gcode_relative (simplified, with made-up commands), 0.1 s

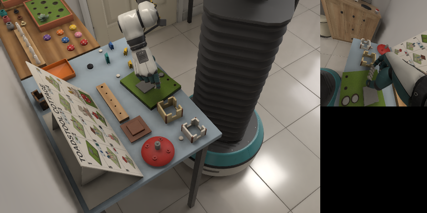R 356 -260 899, -12 21 -97, 87 49 0, 31, tips 15 14 124, 15 76 125, 6 45 63, -10 42 56, -22 42 51. Base. Camera 1022 -27 1684, -57 -19 -80, -29 96 -2

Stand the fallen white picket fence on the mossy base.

G91 G1 X-6.0 Y6.3 Z-2.4 A2.1 B1.3 C2.9 S16.2
